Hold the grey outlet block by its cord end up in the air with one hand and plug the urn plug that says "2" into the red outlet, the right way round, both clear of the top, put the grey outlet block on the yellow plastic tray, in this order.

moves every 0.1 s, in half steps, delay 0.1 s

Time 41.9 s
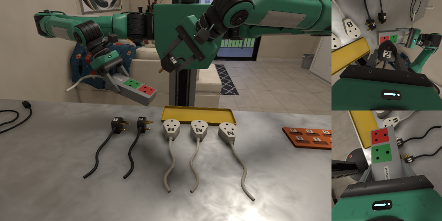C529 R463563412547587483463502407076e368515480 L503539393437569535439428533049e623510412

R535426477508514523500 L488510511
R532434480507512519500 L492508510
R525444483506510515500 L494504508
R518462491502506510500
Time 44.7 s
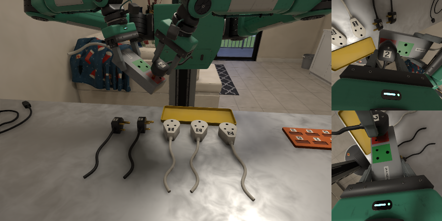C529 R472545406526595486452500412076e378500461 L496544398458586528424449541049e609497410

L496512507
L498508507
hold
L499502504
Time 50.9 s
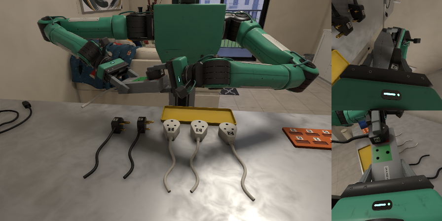C529 R474563405580543457453500412076e365525493 L488554400415524547479403511062e618556414

L503502503
L503502503
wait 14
L503502503498500499530
hold
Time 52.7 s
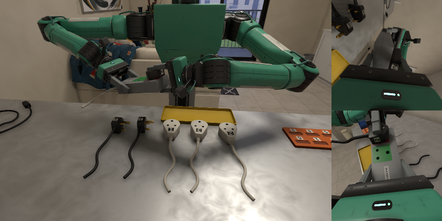C529 R474563405580543457453500412076e365525493 L488554400415524546478403511062e618556414

hold
hold
L506496499500500498512
L517492494
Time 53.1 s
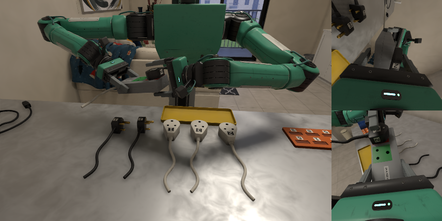C529 R473563405579543457452500412076e365525493 L488554400415525546478403512092e618556414

L531488486
R505496503 L553482474e531488507
R511496503500498500500 L574478465e544482510
R524498506500496502500 L589478467497500497500
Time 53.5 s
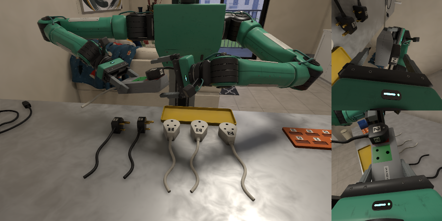C529 R474563405579543457452500412076e365525493 L497552395415526546477403512104e626553415

R542500510501492504500 L599480477496498491500
R563504513501488506500e512480433 L606482494495498487500
R578506515502486508500 L608488510494496483500
R587506517502484510500 L609490516493496479500e583458541
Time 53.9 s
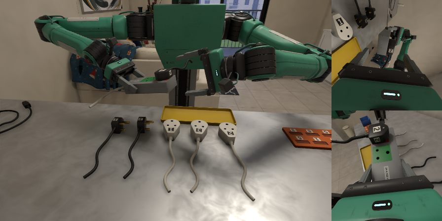C529 R482564406580546462457500409076e366523484 L516548392416532544471405514104e637548420

R589508519503482512500 L612492519492496477500e579452544
R589512519502482510500 L612492519492496477500e577458551
R589514519502482510500 L612492519493496479500e570466555
R587520519502482510500 L611492521493496479500e564466556
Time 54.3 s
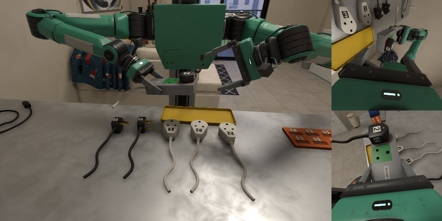C529 R501567410580554474469499405076e375517461 L540547395421548539455412517104e656539431

R585524518502484510500 L611490521492496477500e560468559
R583524516502484510500 L610490519492496477500e552470557
R577520518502484508500 L610490518492496477500e551472561
R559516514501488506500 L608492518493496479500e544476561
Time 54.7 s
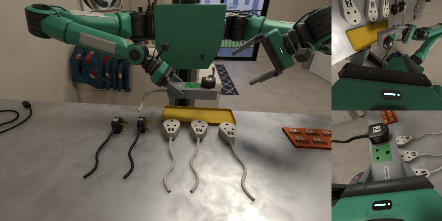C529 R520572413577562485482499402076e390513438 L564545400429562533441422520104e669532445

R540510511501492504500 L598492519493498481500e537478555
R522502507 L576492516496498483500e525482541
R507500504 L552494511497498486500
L524496504
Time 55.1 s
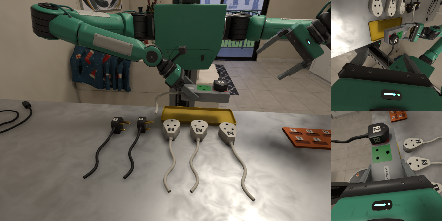C529 R531575415576565491489499401076e401513428 L587544404438574527429433521104e679526459

hold
hold
hold
hold
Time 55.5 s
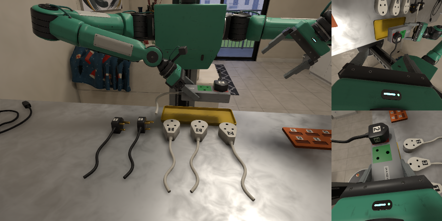C529 R530575415576565491489499401076e400513428 L589544404439575527428434522104e679526460

hold
L495498503
R497496503
hold
hold
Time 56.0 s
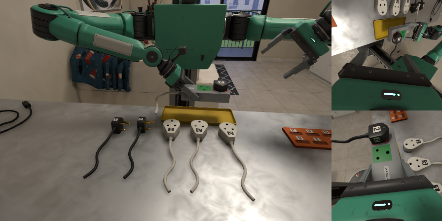C529 R530575415576565491489499401076e400513429 L589544404439575527428434522104e679526459

R499498502
R499508502501498498500
R499520502
R496536501 L496498501
R496550501499500496500
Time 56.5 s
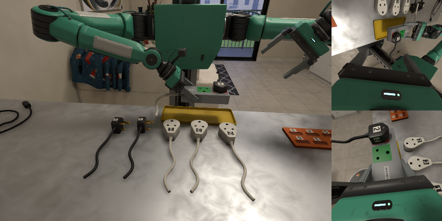C529 R530578415576564492490500401076e400515428 L589544404439575527428434522104e679526459

R496556501 L499498502
R498556500
R499546502e507532494 Le497500497
R499536504
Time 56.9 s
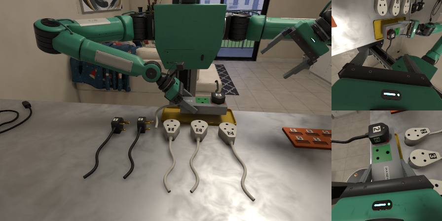C529 R530590414577563492490500401076e400525428 L588544404439575527428434522104e679526459

R499524504
R499516502
R499510502
R500506502500500500510
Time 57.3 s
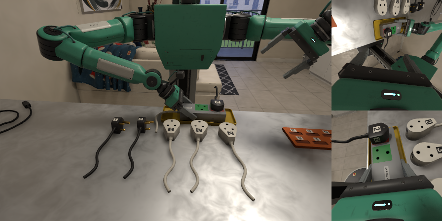C529 R530597415577564492490500401076e401531427 L588544404439575527428434522104e679526459

R499504502500500500509
R499504502
hold
hold
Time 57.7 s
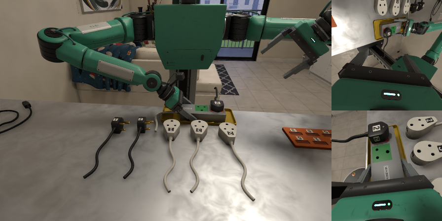C529 R529598415577563492490499401085e401531428 L588544404439575527428434522104e679526459

hold
R497492503
R495482503
R489468505
R484454504500500500515e490448509 Le500500498
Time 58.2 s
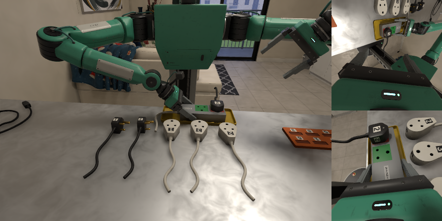C529 R529596415577564492490500401085e400530428 L588544404439575527428434522104e679526459

R474440504e482428517
R467428506
R461420508
R459422508
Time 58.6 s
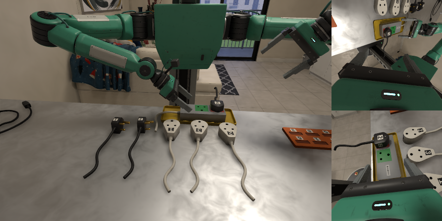C529 R524584415577563491489499401100e395517433 L588544404439575527428434522104e679525459

R467432506
R475448506
R484468502
R492486502
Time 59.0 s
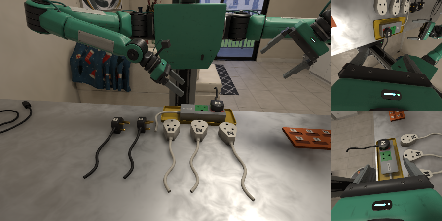C529 R516569416577563492489499401100e387509443 L588544404439575527428434522104e679526459

hold
R500498502
hold
hold
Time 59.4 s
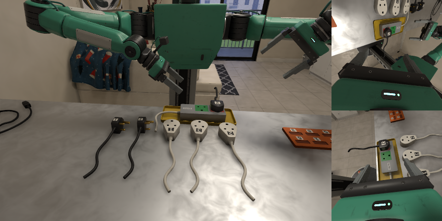C529 R515567416577564492490500401100e386509444 L588544404439575527428434522104e679526459

hold
hold
hold
hold
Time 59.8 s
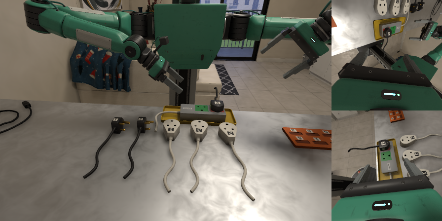C529 R515567416577563492490500401100e386509444 L588544404439575527428434522104e679526459

hold
hold
hold
hold
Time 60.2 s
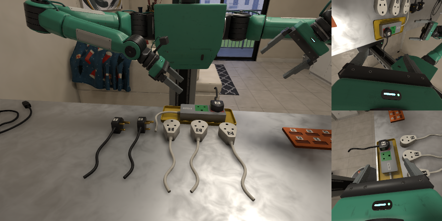C529 R515567416577563492490500401100e386509444 L588544404439575527428434522104e679526459

done
